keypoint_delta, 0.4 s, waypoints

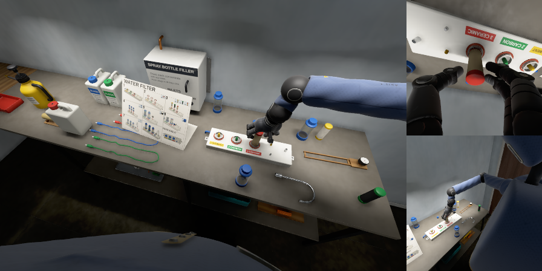R 278 700 540, 2 94 34, -100 -1 8, 46, tips 0 -35 176, 15 34 177, -15 34 178. Base. Camera 829, 0 80 61, 100 0 0

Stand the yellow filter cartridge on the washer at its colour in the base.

R507429503514501486501499507t500496500i500504500m500504500 B500500500
